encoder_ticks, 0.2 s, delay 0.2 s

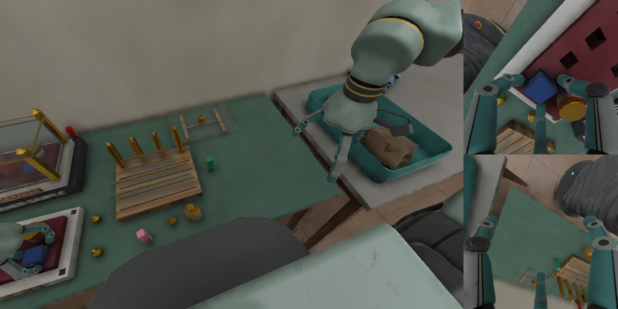R joints -21 112 28 138 -100 93 118, 299 -340 274, 0 0 -100, 0 100 0, 142, tips 0 -82 147, 71 41 147, -71 41 147. L joints 98 73 -125 113 -120 74 95, 380 413 67, 1 -1 -100, 28 96 -1, 61, tips 0 39 147, 34 -19 147, -33 -19 147. Torso joints 405. Base. Camera 93 -26 634, 58 -21 -79, -34 -94 0
1804,3322,2364,3620,905,3110,3386,142,0,-82,147,71,41,147,-71,41,147,3160,2881,627,3339,682,2890,3130,61,0,39,147,34,-19,147,-33,-19,147,405,0,0,2048

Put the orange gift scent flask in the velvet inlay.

1805,3322,2364,3619,905,3110,3386,142,0,-82,147,71,41,147,-71,41,147,3223,2891,642,3380,688,2975,3074,50,0,33,147,29,-16,147,-28,-17,147,405,0,0,2048
